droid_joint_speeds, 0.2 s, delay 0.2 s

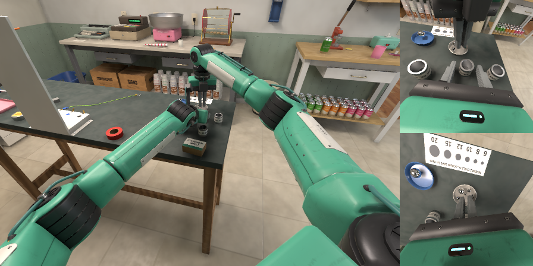R joints 83 37 -63 50 70 -103 -148, 765 -435 852, 0 -1 -100, -38 -92 1, 7. L joints 72 -22 -72 49 -139 39 24, 700 -391 844, 53 -68 -51, -78 -62 1, 50. Torso joints 462. Camera 131 -47 1266, 68 -40 -62, -51 -86 0

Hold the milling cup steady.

[0.00, 0.00, 0.00, 0.00, 0.00, 0.00, 0.00, 0.92, 0.00, -0.02, 0.00, -0.04, 0.02, -0.01, -0.02, 0.77, 0.000]
